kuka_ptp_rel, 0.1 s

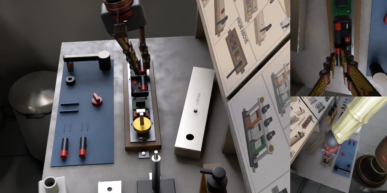R joints 8 37 17 96 -19 18 -46, 664 -117 48, 19 -13 -97, -80 56 -23, 14. Torso joints 255. Camera 219 -725 707, 42 56 -72, 79 -62 -2

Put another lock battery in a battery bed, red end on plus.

GRIP(27.9)
